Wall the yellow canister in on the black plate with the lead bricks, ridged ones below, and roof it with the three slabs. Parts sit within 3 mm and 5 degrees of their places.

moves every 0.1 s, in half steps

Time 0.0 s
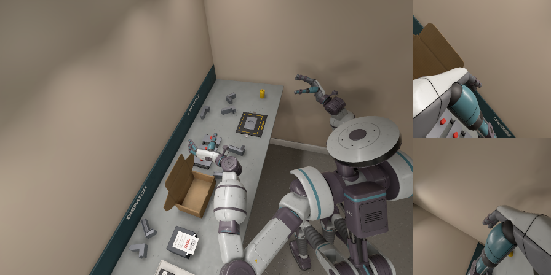C550 R606732527405489530530496595119t521486652i530630654m506630655e705835453 L456725432487514598598491515119t521513652i530370654m506370654e488729271

hold
R500498500 L500498500e504488499
R500490500e481502495 L499490498e507466497
R502482499e466500490 L499482498e507456497
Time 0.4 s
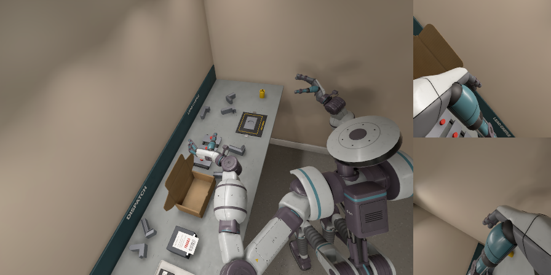C550 R606731527405489530530496595119t521486652i530630654m506630655e704835453 L456723432487514598598491515119t521513652i530370654m506370654e489726271

R501474497e463492489 L499474498e503458497
R499468498e468482489 L499470498e497462499
R499458498e468472489 L502460499e496460500
R500454500e468466491 L502454499e494456500
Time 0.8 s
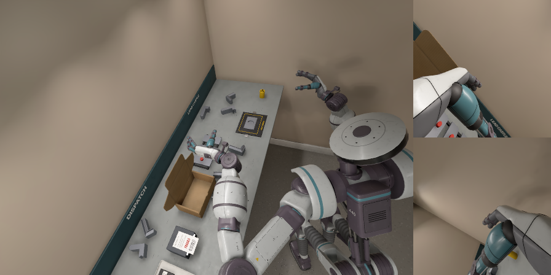C550 R606724526405489530530496595119t521486652i530630654m506630655e697831451 L456717431487514598598491515119t521513652i530370654m506370654e489718270

R500448500e468462496 L500448500e494454500
R500448500e471460497 L500448500e494454500
R500450500e474460495 L500452500e494456500
R500456500e482462492 L500456500e494458500
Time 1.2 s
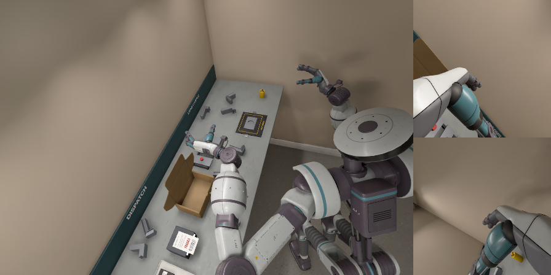C550 R606712526405489530530496595119t521486652i530630654m506630655e691823450 L456705431487514598598491515119t521513652i530370654m506370654e488708270

R500458500e486462493 L500458500e494460500
R500458500e484462493 L500458500e496460500
R500456500e483462494 L500454500503500501500e496460500
R500454500502500499500e483460496 L500454500e494460500
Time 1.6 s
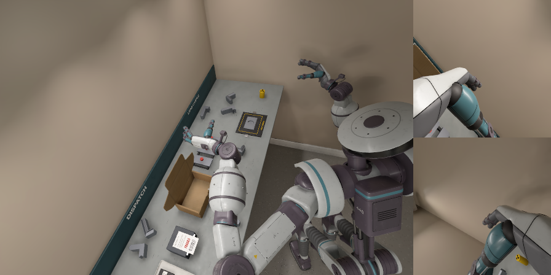C550 R606704526405489530530496595119t521486652i530630654m506630655e687814449 L456697431487513598599491514119t521513652i530370654m506370654e486700270

R500456500e487460494 L500458500e494460500
R500454500e487458494 L500456500e494460500
R500452500e485456495 L500452500e494458500
R500454500e487456494 L500454500e494458500
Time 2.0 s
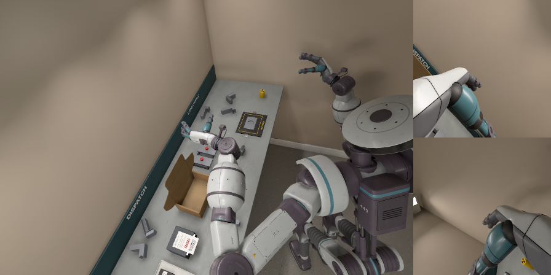C550 R606693526405489530530495595119t521486652i530630654m506630655e685805448 L456686431487513598599491514119t521513652i530370654m506370654e485691270

R500454500e487456494 L500454500e496458500
R500454500e489458494 L500456500e496460500
R499452498e489456494 L500454500e494460500
R499456498e490456491 L500456500e494460500
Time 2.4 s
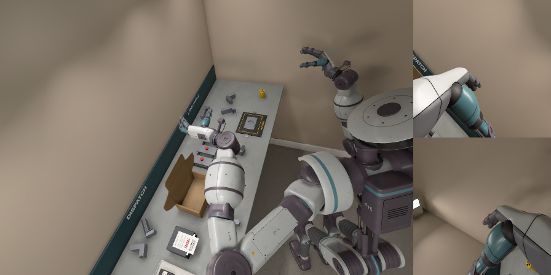C550 R606683526405489530530495595119t521486652i530630654m506630655e682796447 L456676431487513598599491514119t521513652i530370654m506370654e484683270

R499452498e490454491 L501452497e494458500
R500452500501500502500e490454491 L501452497e493458499
R500452500e491454488 L501454497e491460499
R500456500e490454487 L500458500e489460500
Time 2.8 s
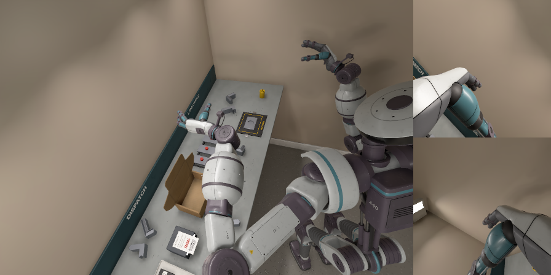C550 R606673526405488529530495595119t521486652i530630654m506630655e680787445 L457667431487513598599491514119t521513652i530370654m506370654e482674270

R500456500e490452487 L500458500e489458500
R501454497e492452486 L500456500502500499500e489460500
R501452497e490450485 L499454498e489460500
R501452497e489448483 L501452497e487460501
